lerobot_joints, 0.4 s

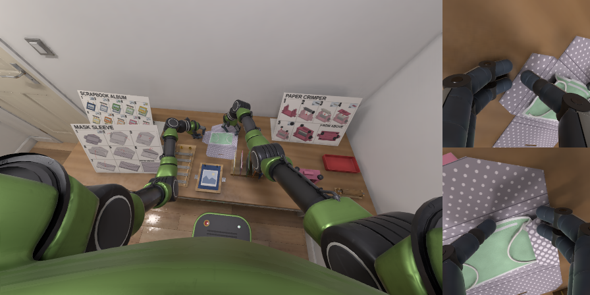R joints -17 43 40 29 -68 114, 686 -2 23, -3 -14 -99, -25 -96 14, 46, tips 0 -32 146, 12 31 147, -12 31 147. L joints 12 17 74 61 -72 97, 646 197 20, 25 -31 -92, 46 -80 39, 9, tips 0 14 145, 12 -13 147, -12 -11 146. Torso joints 638. Base. Head 6 60. Camera 100 8 826, 49 5 -87, 10 -99 0
{"right_j1.pos": -17.0, "right_j2.pos": 43.4, "right_j3.pos": 39.9, "right_j4.pos": 29.1, "right_j5.pos": -67.8, "right_j6.pos": 113.9, "right_grip.pos": 36, "right_thumb_x.pos": 0.0, "right_thumb_y.pos": -32.2, "right_thumb_z.pos": 145.6, "right_index_x.pos": 11.5, "right_index_y.pos": 30.5, "right_index_z.pos": 146.6, "right_middle_x.pos": -11.5, "right_middle_y.pos": 31.2, "right_middle_z.pos": 147.3, "left_j1.pos": 11.9, "left_j2.pos": 16.7, "left_j3.pos": 74.3, "left_j4.pos": 61.1, "left_j5.pos": -71.6, "left_j6.pos": 97.2, "left_grip.pos": 7, "left_thumb_x.pos": 0.0, "left_thumb_y.pos": 13.7, "left_thumb_z.pos": 145.2, "left_index_x.pos": 11.5, "left_index_y.pos": -12.8, "left_index_z.pos": 146.8, "left_middle_x.pos": -11.5, "left_middle_y.pos": -11.5, "left_middle_z.pos": 146.3, "t1.pos": 637.5, "forward.pos": 0.0, "left.pos": 0.0, "turn_left.pos": 0.0, "pan.pos": 5.9, "tilt.pos": 60.0}

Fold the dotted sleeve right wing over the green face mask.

{"right_j1.pos": -17.1, "right_j2.pos": 43.7, "right_j3.pos": 39.2, "right_j4.pos": 29.8, "right_j5.pos": -69.1, "right_j6.pos": 110.9, "right_grip.pos": 37, "right_thumb_x.pos": 0.0, "right_thumb_y.pos": -32.4, "right_thumb_z.pos": 145.7, "right_index_x.pos": 11.5, "right_index_y.pos": 30.8, "right_index_z.pos": 146.7, "right_middle_x.pos": -11.5, "right_middle_y.pos": 30.9, "right_middle_z.pos": 146.8, "left_j1.pos": 11.8, "left_j2.pos": 16.7, "left_j3.pos": 74.0, "left_j4.pos": 61.2, "left_j5.pos": -71.4, "left_j6.pos": 97.0, "left_grip.pos": 9, "left_thumb_x.pos": 0.0, "left_thumb_y.pos": 13.9, "left_thumb_z.pos": 145.3, "left_index_x.pos": 11.5, "left_index_y.pos": -12.9, "left_index_z.pos": 147.2, "left_middle_x.pos": -11.5, "left_middle_y.pos": -16.6, "left_middle_z.pos": 148.3, "t1.pos": 637.3, "forward.pos": 0.1, "left.pos": -0.1, "turn_left.pos": 0.0, "pan.pos": 5.8, "tilt.pos": 60.0}
